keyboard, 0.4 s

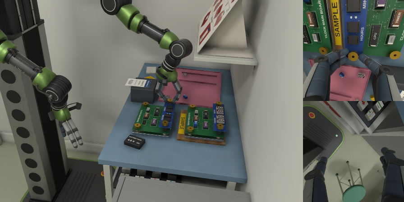R -315 721 917, 23 96 -17, 60 -28 -75, 126, tips 0 -75 146, 12 74 147, -12 74 147. L 90 628 1083, 16 99 -3, -96 16 24, 24, tips 0 21 145, 12 -20 146, -12 -20 146. Base. Camera 1503, 1 51 86, 100 -2 0

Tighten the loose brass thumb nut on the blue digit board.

L> r1 s1 q43
